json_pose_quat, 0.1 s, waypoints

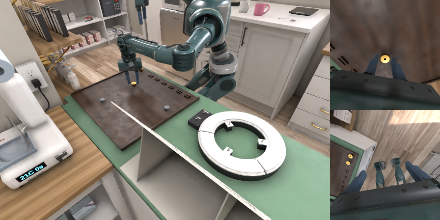R 415 -28 233, 0 0 -100, 0 -100 0, 110. L 413 377 39, 0 0 -100, 99 14 0, 36. Base. Camera 130 1200 559, 11 -75 -65, -99 -11 -5
{"right": {"position": [0.415, -0.028, 0.233], "rotation": [0.001, -1.000, 0.000, 0.000], "gripper": 0.110}, "left": {"position": [0.413, 0.377, 0.039], "rotation": [0.001, 0.655, 0.755, -0.001], "gripper": 0.036}, "base": [0.000, 0.000, 0.000]}

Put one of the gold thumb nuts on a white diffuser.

{"right": {"position": [0.416, -0.028, 0.233]}, "left": {"position": [0.413, 0.377, 0.031], "rotation": [0.001, 0.656, 0.755, 0.000]}}
